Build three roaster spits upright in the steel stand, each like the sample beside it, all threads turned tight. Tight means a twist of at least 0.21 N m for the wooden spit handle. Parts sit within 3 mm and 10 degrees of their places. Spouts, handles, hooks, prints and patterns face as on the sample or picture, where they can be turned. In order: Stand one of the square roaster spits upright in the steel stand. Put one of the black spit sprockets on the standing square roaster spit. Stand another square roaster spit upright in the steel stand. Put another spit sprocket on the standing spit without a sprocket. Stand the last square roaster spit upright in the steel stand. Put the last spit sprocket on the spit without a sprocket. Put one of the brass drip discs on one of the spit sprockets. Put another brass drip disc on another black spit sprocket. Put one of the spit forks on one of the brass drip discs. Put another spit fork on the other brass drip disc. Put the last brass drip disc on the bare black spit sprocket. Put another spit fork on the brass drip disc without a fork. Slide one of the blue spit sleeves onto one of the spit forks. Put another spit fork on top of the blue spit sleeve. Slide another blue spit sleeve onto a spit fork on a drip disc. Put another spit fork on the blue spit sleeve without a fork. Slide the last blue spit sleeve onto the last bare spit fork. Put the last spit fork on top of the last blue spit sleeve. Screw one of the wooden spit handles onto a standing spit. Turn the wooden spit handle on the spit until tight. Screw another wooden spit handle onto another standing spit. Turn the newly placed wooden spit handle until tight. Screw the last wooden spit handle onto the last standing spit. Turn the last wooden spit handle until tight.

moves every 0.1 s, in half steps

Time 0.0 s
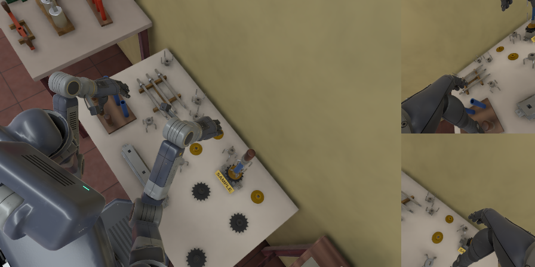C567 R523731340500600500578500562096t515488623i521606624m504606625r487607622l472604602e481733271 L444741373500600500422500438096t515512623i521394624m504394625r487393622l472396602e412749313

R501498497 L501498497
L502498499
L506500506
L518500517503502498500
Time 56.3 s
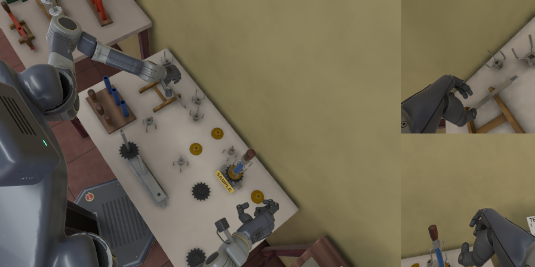C567 R562711277511568572594470514024t517520607i516574608m506543574r490541566l479539560e482735201 L495780423490598514420500440030t515476624i524431626m506431625r490460566l478461559e408694408

R479528440485504516500e481464437
R476530440486504517500e477464441
R475532442486506517500e472466448
R474532446486506517500e472468455
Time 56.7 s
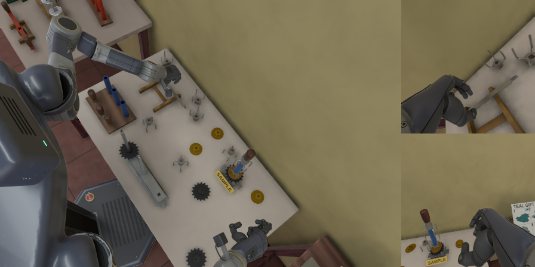C567 R557718264505576564598483513024t517520607i516574608m506543574r490541566l479539560e476728188 L495780423490598514420500440030t515476624i524431626m506431625r490460566l478461559e408694408

R473528453489506517500e473470463
R477526459493506515500e475474467
R479522465493504512500e477478474
R481518472494504511500e482482481
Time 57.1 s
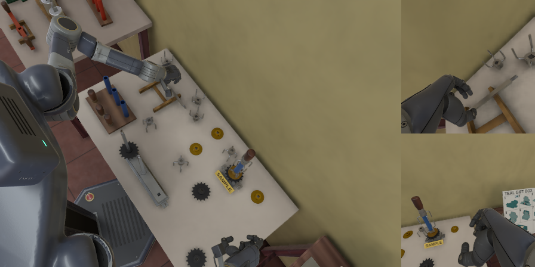C567 R551724255498581559599495509024t517520607i516574608m506543574r490541566l479539560e470722181 L495780423490598514420500440030t515476624i524431626m506431625r490460566l478461559e408694408

R485514478495504509500e487486484 L498498499
R488510486e492492491
R493502492499500502500e498496496
hold
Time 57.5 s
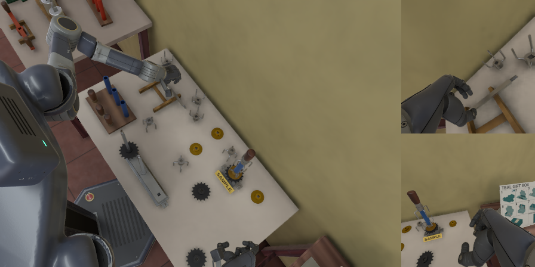C567 R549727251496582557600500507024t517520607i516574608m506543574r490541566l479539560e467720179 L494780423490598514420500440030t515476624i524431626m506431625r490460566l478461559e408694408

hold
hold
hold
R494516513500496500500
R488536529500494500500
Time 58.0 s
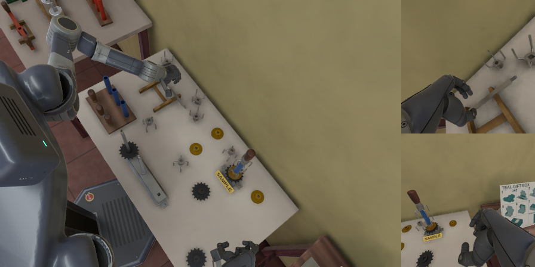C567 R549728252495582557600500509024t517520607i516574608m506543574r490541566l479539560e467721180 L494780423490598514420500440030t515476624i524431626m506431625r490460566l478461559e408694408

R485554542500492500500
R482566552498490499500
R479574559497486500500e493530528
R479578562498486499500e495526529
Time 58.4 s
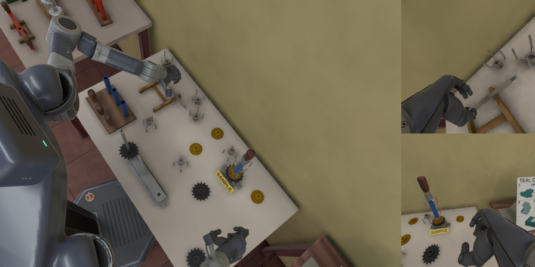C567 R545742264490582556599500517024t517520607i516574608m506543574r490541566l479539560e465728186 L495780423490598514420500440030t515476624i524431626m506431625r490460566l478461559e408694408

R479582562498486499500
R478582564498486499500
R478580564498486499500
R478580564500488500500
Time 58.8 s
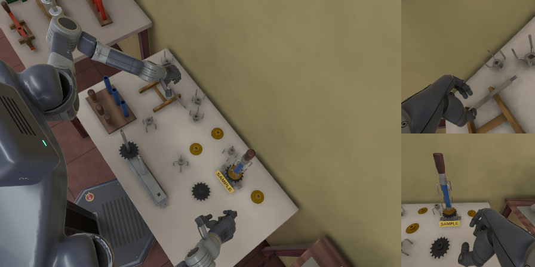C567 R540761278485583553596500528024t517520607i516574608m506543574r490541566l479539560e464735193 L494780423490598514420500440030t515476624i524431626m506431625r490460566l478461559e408694408

R478580564500488500500
R477580561498486499500
R480576558498486499500
R482566552498490499500
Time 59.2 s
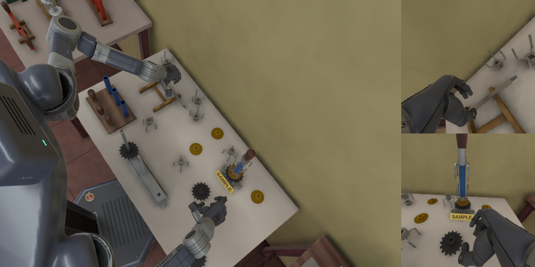C567 R536779292479583551593500538024t517520607i516574608m506543574r490541566l479539560e466739201 L494780423490598514420500440030t515476624i524431626m506431625r490460566l478461559e408694408

R485552542498492499500
R488538529500494500500
R493520515500496500500
R498506503
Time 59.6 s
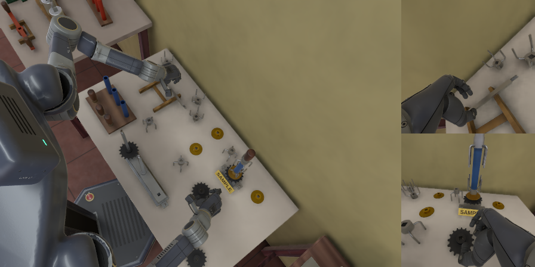C567 R533788300477584549591500542024t517520607i516574608m506543574r490541566l479539560e468741205 L494780423490598514420500440030t515476624i524431626m506431625r490460566l478461559e408694408

hold
hold
R495512506
R489528517500502500500
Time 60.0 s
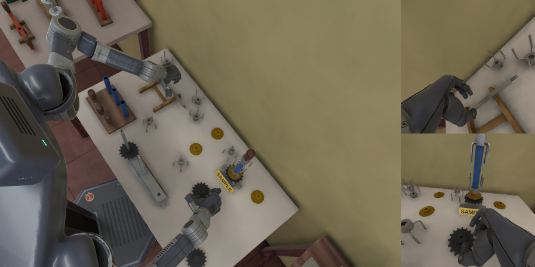C567 R533790301477584549591500542024t517520607i516574608m506543574r490541566l479539560e468742206 L494780423490598514420500440030t515476624i524431626m506431625r490460566l478461559e408694408

R488538521
R490538520
R491532511
R496524502
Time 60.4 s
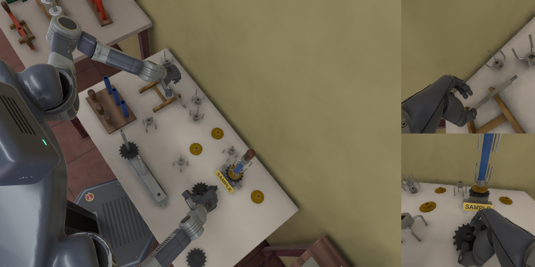C567 R531798304477584549591500542024t517520607i516574608m506543574r490541566l479539560e467744210 L494780423490598514420500440030t515476624i524431626m506431625r490460566l478461559e408694408

R498512499
R500502497
hold
hold
Rt500505500i500496500
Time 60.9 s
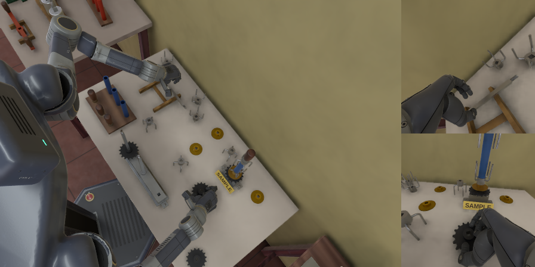C567 R531799304477584549591500542024t517520607i516574608m506543574r490541566l479539560e467744211 L494780423490598514420500440030t515476624i524431626m506431625r490460566l478461559e408694408

Ri501495500
Ri501495500
Rt501502500i501495500
Rt500502500i500495500
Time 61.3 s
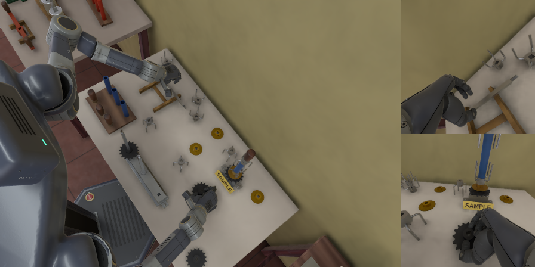C567 R531799304477584549591500542015t517525607i517567608m506543574r490541566l479539560e467744210 L494780423490598514420500440030t515476624i524431626m506431625r490460566l478461559e408694408

Ri500495500
Rt500503500i500501500
Rt500500499i500498499
Rt500503498i501495497m500500498r500500498l500501498
Rt501506497i502491496m500500497r500500497l500500497
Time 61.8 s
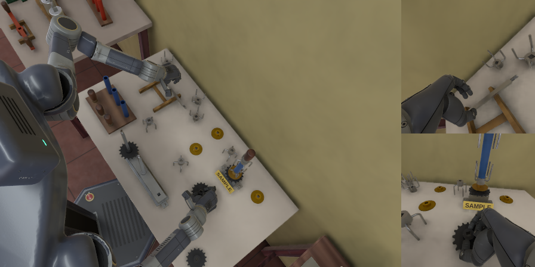C567 R531799304477584549591500542013t517526606i517565608m506543573r490540565l479539559e467744211 L494780423490598514420500440030t515476624i524431626m506431625r490460566l478461559e408694408

Rt501507497m500500497l501500497
Rt501508498i501491497m500500497r500500497l501500497
Rm500500497r500500497
Rm500500497r500500497l500500498
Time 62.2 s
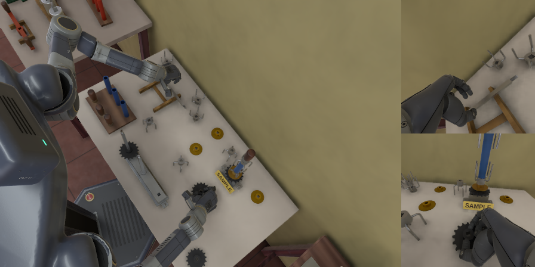C567 R531799304477584549591500542012t517527607i517565608m506543569r490540561l479539555e467744210 L494780423490598514420500440030t515476624i524431626m506431625r490460566l478461559e408694408

R498496499t501508496m500500497r500500497l500500498
R498482499
R497462500m500500497r500501497l500501498
R492442501500494500500
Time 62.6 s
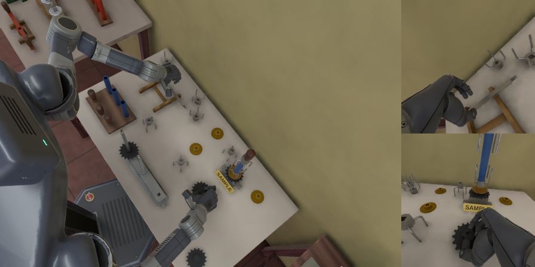C567 R531795305477584549591500542012t518527607i517565608m506543566r491540558l479540553e466744210 L495780423489598514420500440030t515476624i524431626m506431625r490460566l478461559e408694408

R485430503500486500500
R478424508501480498500m500501498r499501499l500501499e534482476
R473424512500476500500
R470426512502472501500
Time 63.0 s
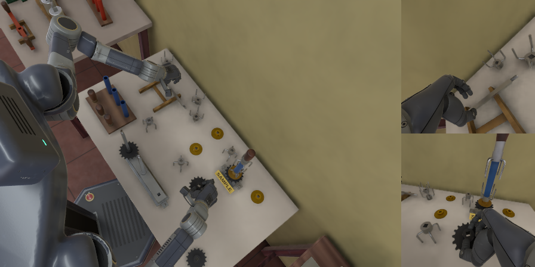C567 R526779306471584545584500554012t518527607i517565608m506544563r490542557l478541552e472741206 L494780423490598514420500440030t515476624i524431626m506431625r490460566l478461559e408694408

R466428514502470501500t500507497i502490495m500501500r500502499l500501499
R465430516500468500500
R465432516500466500500
R462432516502466501500
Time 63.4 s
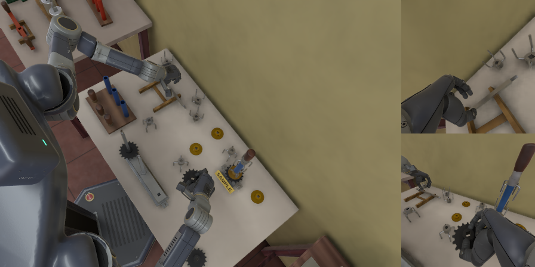C567 R518764310460584537569501573013t518527607i518565608m506545563r490543556l478542551e484735204 L494780423490598514420500440030t515476624i524431626m506431625r490460566l478461559e408694408

R462434516502466501500
R461434517501466498500e565466508
R461436517501466498500e566462514
R460438519502466501500
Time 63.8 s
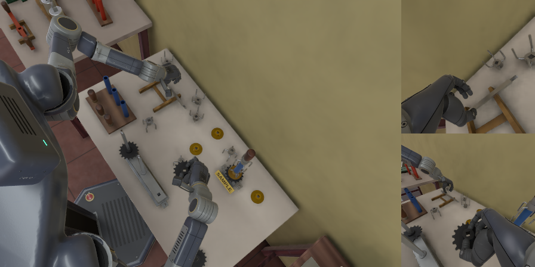C567 R510749314453584526547500588013t518527607i518565608m506545563r490543556l478542551e498728206 L495780423490598514420500440030t515476624i524431626m506431625r490460566l478461559e408694408

R460440519502466501500
R457444519500464500500
R454446520500464500500
R451450520500466500500
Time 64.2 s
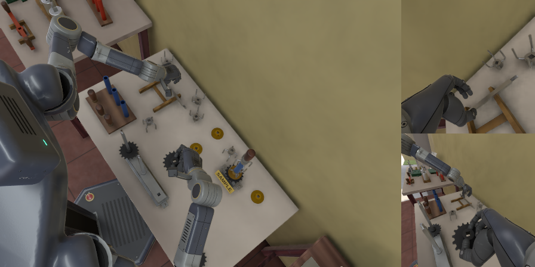C567 R500737318447584511521500598013t518527607i518565608m506545563r490543556l478542551e510721214 L494780423489598514420500440030t515476624i524431626m506431625r490460566l478461559e408694408

R451454520502466501500
R450462522502468501500
R451472520500470500500e530474549
R459484516500476500500e522480540
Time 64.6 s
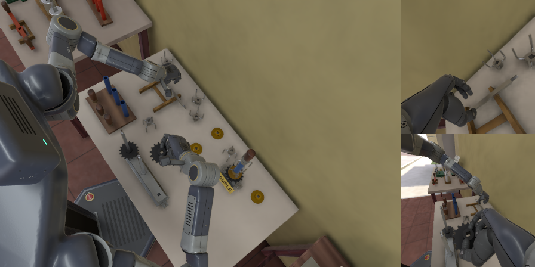C567 R490729322446584500499500600013t518527607i518565608m506545563r490543556l478542551e518715225 L494780423490598514420500440030t515476624i524431626m506431625r490460566l478461559e408694408

R470492512502484501500
R483496505
hold
hold
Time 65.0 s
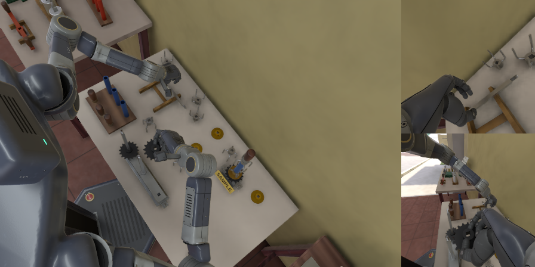C567 R485728324446584494489500599013t518527607i518565608m506545563r490543556l478542551e519714229 L494780423490598514420500440030t515476624i524431626m506431625r490460566l478461559e408694408

hold
R500498497
R489498494
R472500491
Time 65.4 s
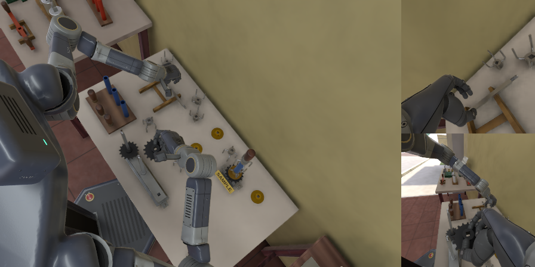C567 R484728324446584495489500599013t518527607i518565608m506545563r490543556l478542551e519714228 L495780423490598514420500440030t515476624i524431626m506431625r490460566l478461559e408694408

R456502485
R448502482502500501500
R450506483e490512490
R459510488e492510491
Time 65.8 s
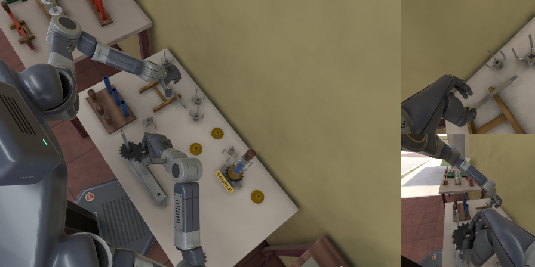C567 R474729321445584495490499599013t518527607i518565608m506545563r490543556l478542551e517717226 L494780423490598514420500440030t515476624i524431626m506431625r490460566l478461559e408694408

R473514492e491512493
R489522494e489514491
R498526496e489514491
R500528497e489514491
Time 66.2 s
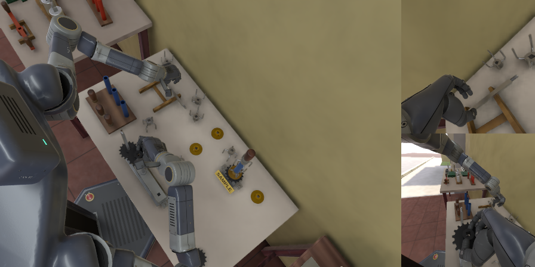C567 R471734320445584495490499599013t518527607i518565608m506545563r490543556l478542551e514720225 L494780423490598514420500440030t515476624i524431626m506431625r490460566l478461559e408694408

R500536497e485516490
R500548497e479522488
R498562499e474526487
R498578499e470530484
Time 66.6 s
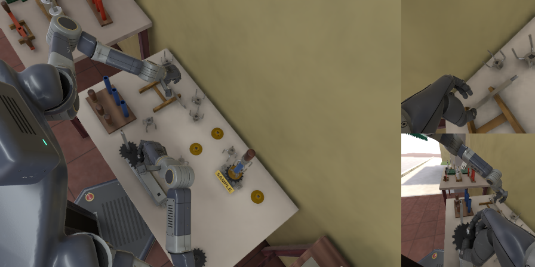C567 R471745320445583495489499599013t518527607i518565608m506545563r490543556l478542551e510725222 L494780423490598514420500440030t515476624i524431626m506431625r490460566l478461559e408694408

R500588497e464532484
R500592497501500498500e463530486
R500592497e466526491
R500590497e468524495
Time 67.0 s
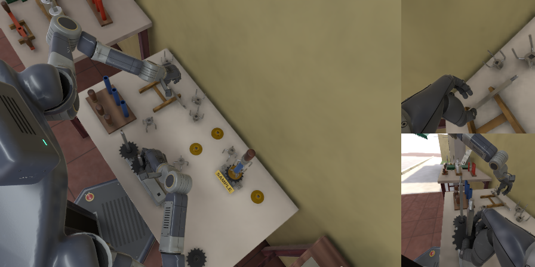C567 R471765320445584495489498599013t518527607i518565608m506545563r490543556l478542551e501731220 L494780423490598514420500440030t515476624i524431626m506431625r490460566l478461559e408694408

R498584496e473522499
R500574497e478518503
R498558499e483514505
R498538499e489508504
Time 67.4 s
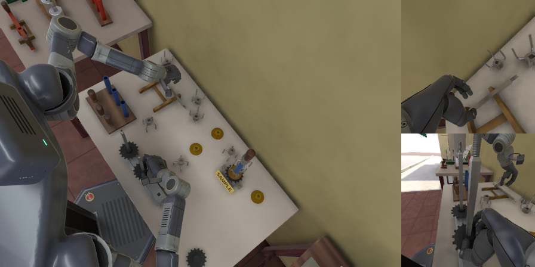C567 R471782320445584495489499599013t518527607i518565608m506545563r490543556l478542551e496735220 L494780423490598514420500440030t515476624i524431626m506431625r490460566l478461559e408694408

R500522497
hold
hold
hold
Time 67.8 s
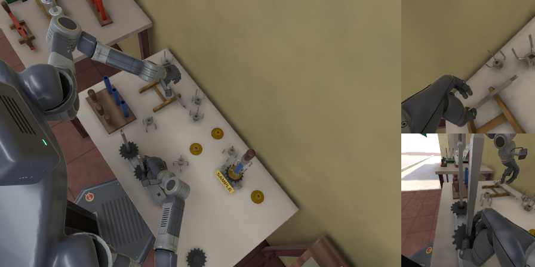C567 R471785320445584495490499599013t518527607i518565608m506545563r490543556l478542551e495736220 L494780423490598514420500440030t515476624i524431626m506431625r490460566l478461559e408694408

R498500499t500504499i501495498 L497512500t500499500i500502500
Rt501500500i500499500 L495526503t500493499i500504499m500503499r500500499l501500499e507512498
Rt500498500i500501500 L492534507t500498500i500502500m500501500r500500501l501500500
Rt500497500i500503500 L492536507t500493498i499504499m500503499r500500499l500500499
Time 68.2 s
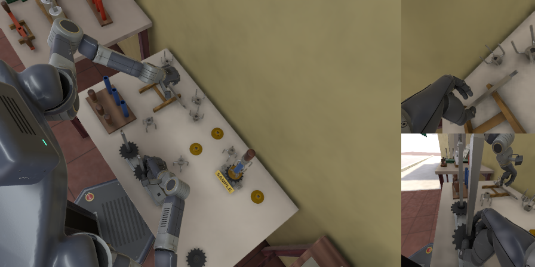C567 R471785320446584496490498599015t518526607i518566608m506545563r490543556l478542551e495736220 L493787424489598514420500440024t515472624i524434625m506432624r490460566l479461559e409696408

Rt499496501i500504500 L493532505t500500501i500501500m500500501r500500501l500500501
R502496497t499493500i499508499m500499503r500499502l500499501 L494524501t500503501i500499500
R517490498t499495499m500499507r500496504l501497503 L496512499
R536482500m500498507r500499505l500499504
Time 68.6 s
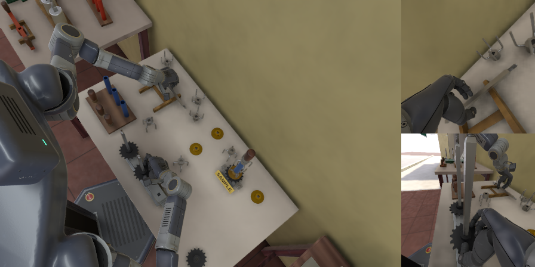C567 R474784320446584495489499599025t517519607i517574608m506544568r490541559l478540553e496736220 L493791425490598514420500440025t515473624i524433625m506432625r490460566l479461560e409700406

R555476498m500500506r500499503l500499503
R569470490m500500504r500501504l501499505
R568464465500502500500m500500503e520478478
R561464439500504500500m500500502r500501503l501500504e506478454
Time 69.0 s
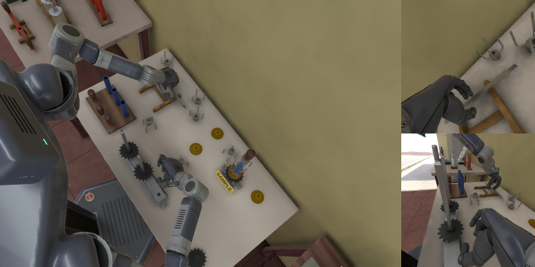C567 R488777316446584496491499600025t517519606i517575607m506543573r490542563l479539558e500732219 L493791425489598514420500440026t515474624i524433625m506432625r490460566l479461560e409700406

R554474418500504500500r500500502e490484441
R551486410500504500500e480486438
R549496406r500499501e476488443
R549506406499502502500e477488449
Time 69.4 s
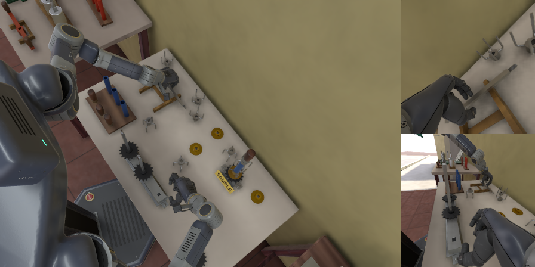C567 R500775296446584498494498600025t517519606i517575607m506544574r490541565l479539560e496729205 L493791425490598514420500440026t515474624i524433625m506432625r490460566l479461560e409700406

R549512406499504502500r500499501e478488454
R549514406498504499500e478486460
R549516406498504499500e483486466
R547518408e488486473
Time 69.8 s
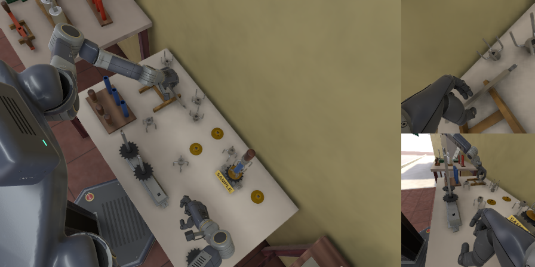C567 R511778275446584499497499600025t517519606i517575607m506544574r490540566l479539560e491726195 L493791425490598514420500440026t515474624i524433625m506432625r490460566l479461560e409700406

R549520409499502502500e493486479
R549522409499504502500e498486483
R549522409498504499500e504484485
R549522409498504499500e509484489
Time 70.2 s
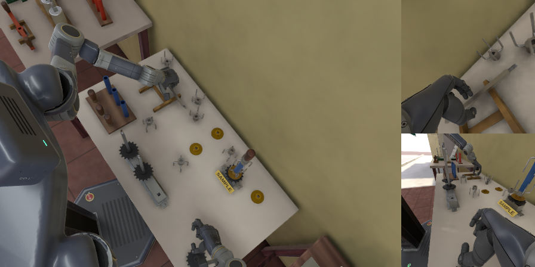C567 R522783255445584501500499600025t517519606i517575607m506544574r490540566l479539560e489723191 L493791425490598514420500440026t515474624i524433625m506432625r490460566l479461560e409700406

R547522412498504499500e514484496
R540520420e518486499
R531514438498502499500e519488502
R521510458
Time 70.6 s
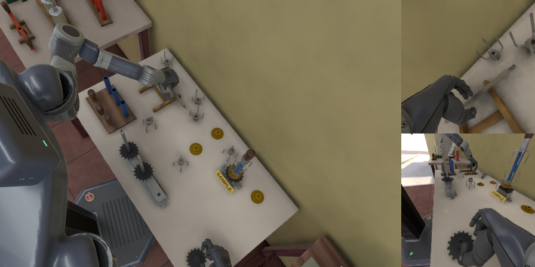C567 R530787241446584502502500600025t517519606i517575607m506544574r490540566l479539560e492720190 L493791425489598514420500440026t515474624i524433625m506432625r490460566l479461560e409700406

R509504479
R502500494500500500500
hold
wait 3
R497500500 L500498500
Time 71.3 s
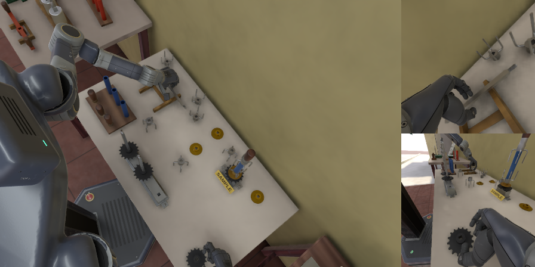C567 R531787238446584502502500600025t517519606i517575607m506544574r490540566l479539560e493720191 L493791425490598514420500440026t515474624i524433625m506432625r490460566l479461560e409700406

L499498502
hold
hold
hold
Lt500495500i500504500m500505500
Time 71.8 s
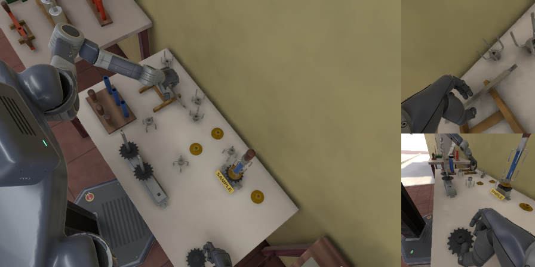C567 R531788238446584502502500600025t517519606i517575607m506544574r490540566l479539560e493720191 L493791425490598514420500440026t515474624i524433625m506433625r490460566l479461560e409700406

hold
Lt500495500i500504500m500505500
Lt500496500i500504500m500505500
Lt500496500i500504500m500505500
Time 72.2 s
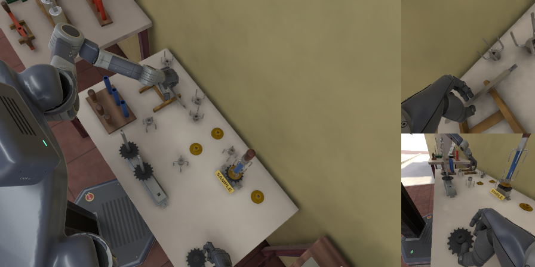C567 R531788238446584502502500600025t517519606i517575607m506544574r490540566l479539560e493720191 L493791425490598514420500440013t515467624i524439625m506440625r490460566l479461560e409700406

Lt500496500i500504500m500505500
Lt500496500i500504500m500506500
Lt500496500i500504500m500500499
Lt499500500i500505500m500499499
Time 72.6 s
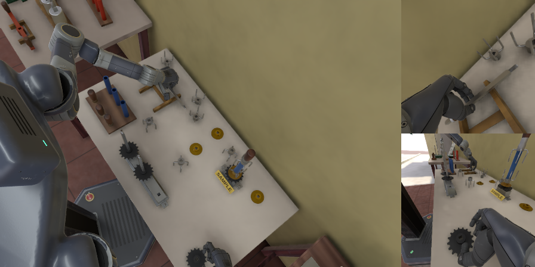C567 R531788238446584502502500600025t517519606i517575607m506544574r490540566l479539560e493720191 L493791425490598514420500440008t515465625i524443626m506442626r490460566l479461560e409700406

Lt500496499i500501500m500504499
L500500500t501489496i499504498m500507498r500500498l500499498
Lt502482494i498506497m499509497r500500497l501500497
Lt502481493i498507497m499509496r500500497l501500497
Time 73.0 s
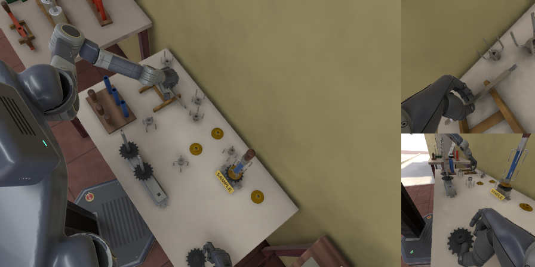C567 R531788238446584502502500600025t517519606i517575607m506544574r490540566l479539560e493720191 L493791425489598514420500440005t515464624i523444625m506444625r490460564l479461557e409700406

Lr500500497l501499497
Lr500500497l501500497
Lr500500497l500500498
L498488499r500500497l500500498
